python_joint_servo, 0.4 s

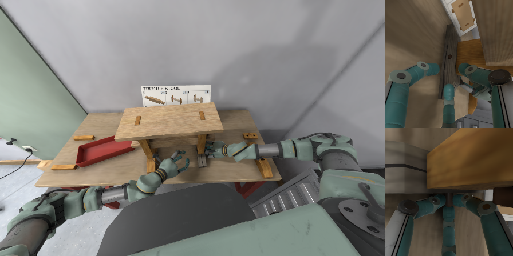R joints 52 55 -96 112 15 -37 135, 492 -192 22, 61 41 -68, 76 -53 37, 8, tips 0 -13 147, 11 8 147, -8 5 145. L joints 42 33 -94 114 -14 -45 -76, 440 -44 64, 62 -69 -38, 44 -10 89, 34, tips 0 25 147, 22 -12 146, -22 -12 147. Torso joints 436. Base. Camera 102 -18 670, 65 -14 -75, -22 -98 0
right.servo_j([0.903, 0.967, -1.671, 1.947, 0.260, -0.646, 2.357])
right.gripper.move(0.008)
right.move_thumb(0.000, -0.013, 0.147)
right.move_index(0.011, 0.008, 0.147)
right.move_middle(-0.008, 0.005, 0.145)
left.servo_j([0.739, 0.573, -1.640, 1.986, -0.239, -0.791, -1.332])
left.gripper.move(0.034)
left.move_thumb(0.000, 0.025, 0.147)
left.move_index(0.022, -0.012, 0.146)
left.move_middle(-0.022, -0.012, 0.147)
torso.move(0.436)
base.move(0.000, 0.000, 0.000)

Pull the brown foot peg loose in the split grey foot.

right.servo_j([0.899, 1.003, -1.670, 1.938, 0.247, -0.596, 2.336])
right.gripper.move(0.000)
right.move_thumb(0.000, -0.010, 0.146)
right.move_index(0.007, 0.003, 0.145)
right.move_middle(-0.007, 0.004, 0.145)
left.servo_j([0.693, 0.595, -1.619, 2.095, -0.222, -0.955, -1.338])
left.gripper.move(0.049)
left.move_thumb(0.000, 0.034, 0.147)
left.move_index(0.030, -0.017, 0.146)
left.move_middle(-0.030, -0.017, 0.147)
